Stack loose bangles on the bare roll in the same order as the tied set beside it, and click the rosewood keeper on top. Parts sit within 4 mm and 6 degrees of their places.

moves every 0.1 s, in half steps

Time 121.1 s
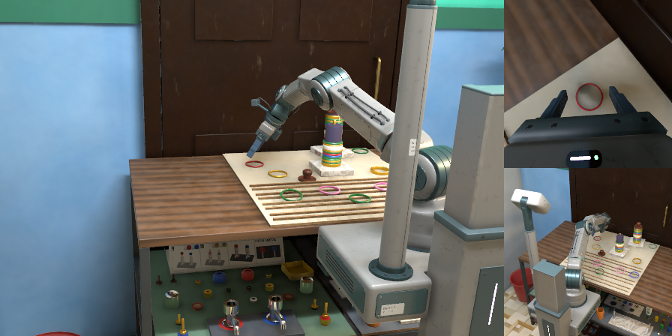C518 R503641716452587514527500596080e554565626

R500500500
R500500500
hold
hold
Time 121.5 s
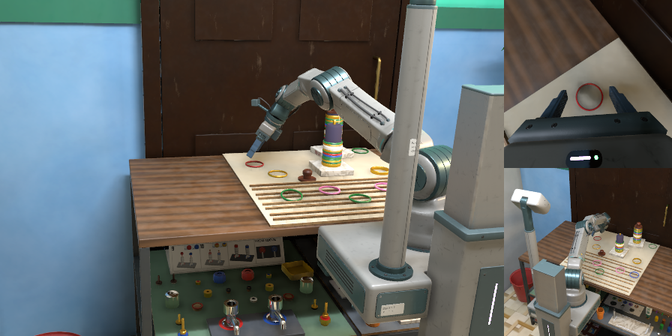C518 R503640716452587514527500596080e554565626

R502512500
R502528500
R502540500
R500538500
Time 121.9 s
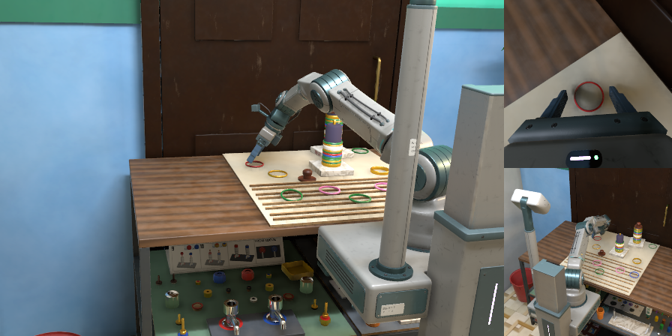C518 R503646716452587514527500596080e554567627

R500532500
R500522500
R500512500
hold
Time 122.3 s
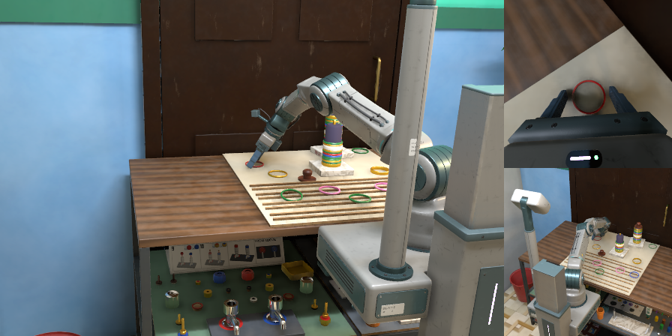C518 R503650716452587514527500596080e554569628

hold
R500502500500500500480
hold
hold
hold
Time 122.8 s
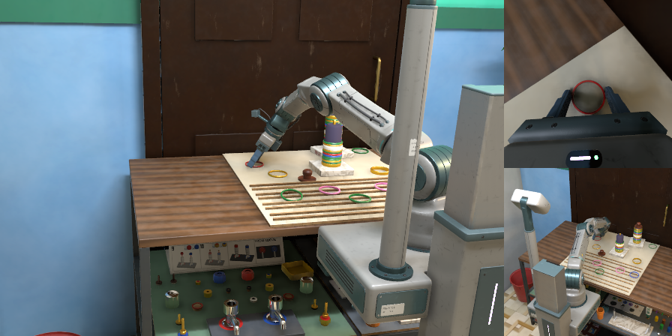C518 R503650716452587513527500596065e554570628

R502492500
R504474501500500500492
R514444498500498500500
R533416496500496500500
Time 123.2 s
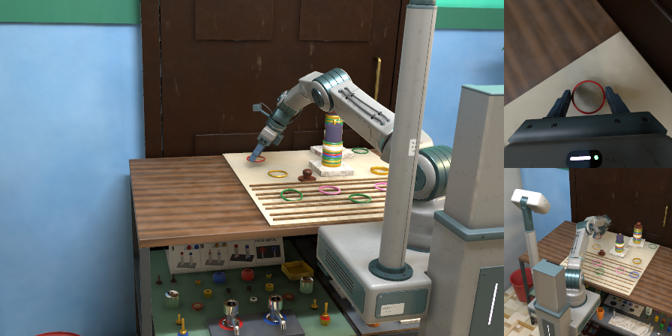C518 R505643716452587513526500596065e555566627

R554406491500492500500
R571408488500486500500
R582416486500482500500
R588422485500482500500
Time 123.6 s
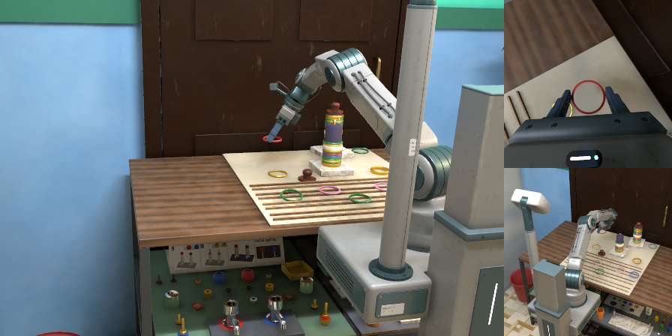C518 R520624713451586509517499599065e563552624

R592428485498482500500e542456491
R594430486498480500500
R596436484498480500500
R600440483500482500500
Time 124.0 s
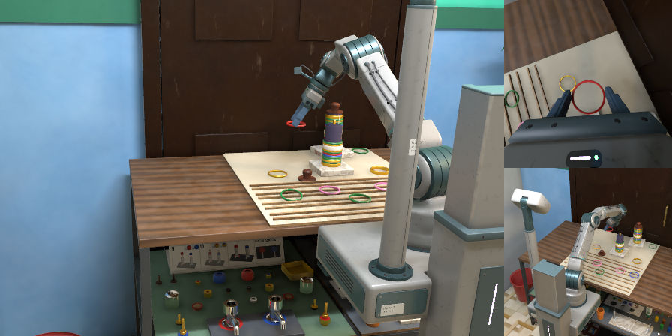C518 R539610710450586502503500600065e572543623

R604448483500482498500
R607456482500484498500
R602470483498488500500
R592484485
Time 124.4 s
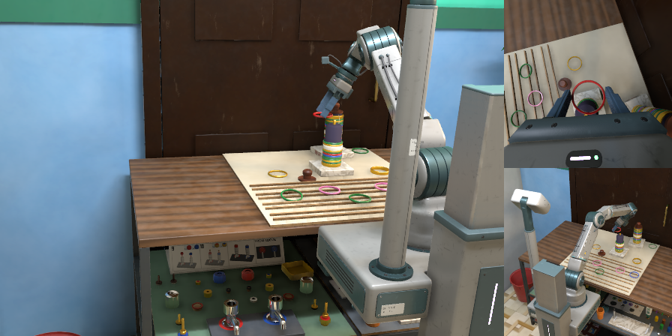C518 R561602707450586497493500600065e583537622

R566500491
R539506495
R517512497
R506518499
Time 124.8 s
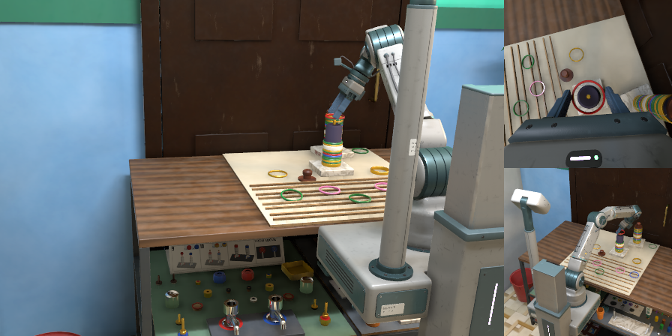C518 R568603706450586496493500600065e587536622

R502520500
R500518500
R500512500
R500508500
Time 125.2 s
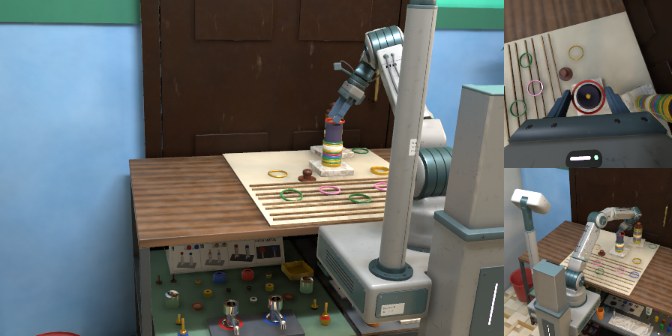C518 R568607706450586496493500600065e587537622

R500504500
hold
hold
R498506500
R498516500
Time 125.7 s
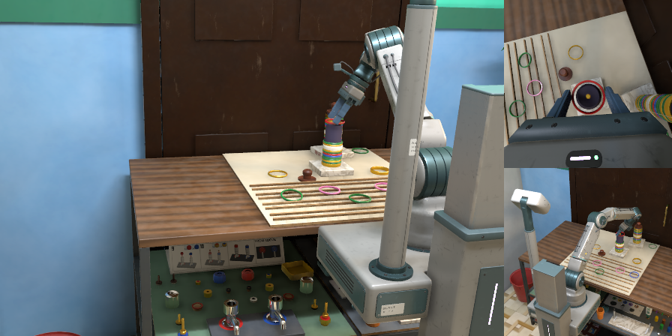C518 R568607706450586496493500600065e587537622

R498534500500498500500
R500548500
R500558502e490518512
R500556500e488518512
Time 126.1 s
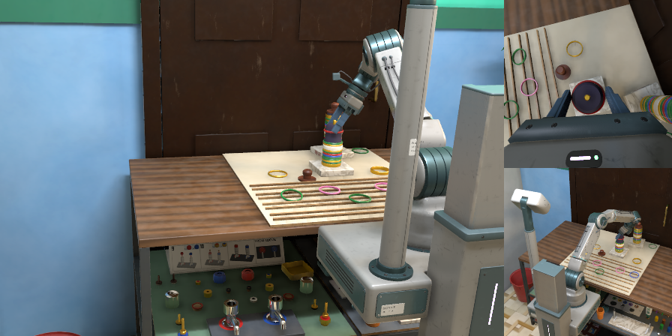C518 R568616706450586496492500600065e586540624

R500542500
R502526500
R502512500
R500504500
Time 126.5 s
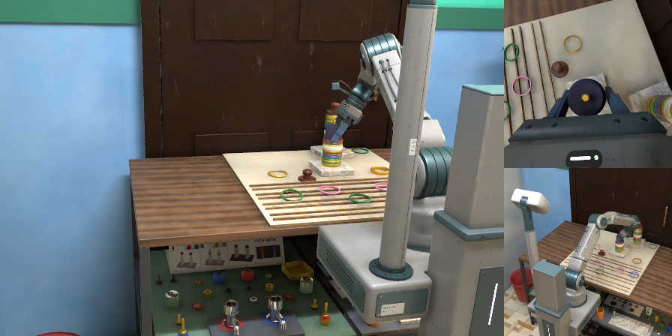C518 R568623706450586496492500600065e585542626

hold
hold
hold
R500500500500500500515
hold
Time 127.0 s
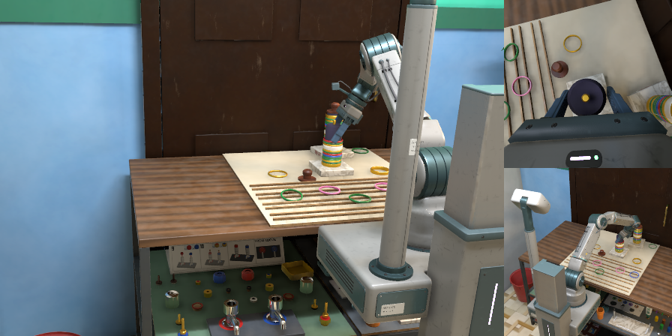C518 R568623706450587496493500600080e585542626

hold
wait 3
R518500499
R541500495
R574504482
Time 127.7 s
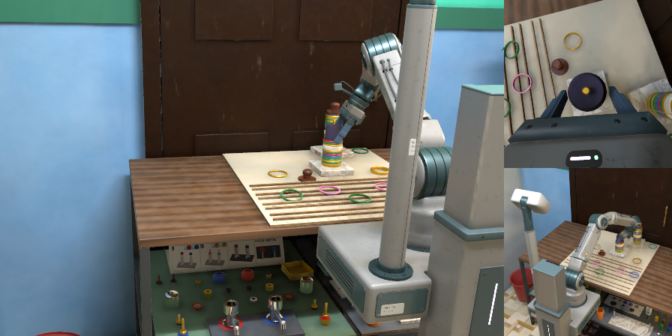C518 R572623705450587496493500600080e587541626

R595510466
R604514449
R602516440
R596518435
